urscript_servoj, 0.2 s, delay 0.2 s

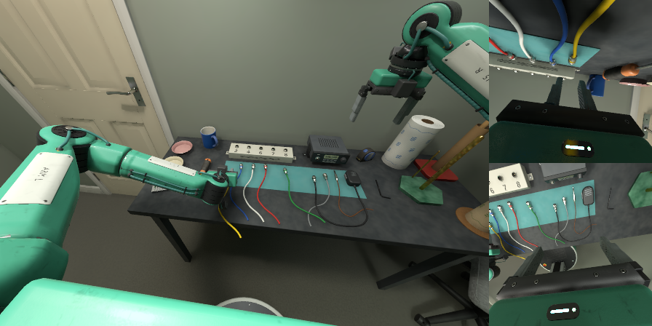R joints 96 46 -69 88 -87 115 -136, 621 -307 349, 0 0 -100, 0 -100 0, 110. L joints 86 37 -118 118 8 -75 -69, 627 146 66, 87 1 -50, -1 100 0, 30. Torso joints 564. Camera 137 10 599, 71 9 -70, 12 -99 0
servoj([1.6751, 0.7966, -1.2060, 1.5305, -1.5109, 2.0104, -2.3806]) # right
rq_move(0) # right
servoj([1.5053, 0.6381, -2.0609, 2.0557, 0.1394, -1.3174, -1.2103]) # left
rq_move(186) # left
set_torso([0.564])

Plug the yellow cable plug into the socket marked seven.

servoj([1.4978, 0.6347, -2.0613, 2.0450, 0.1337, -1.3123, -1.2075]) # left
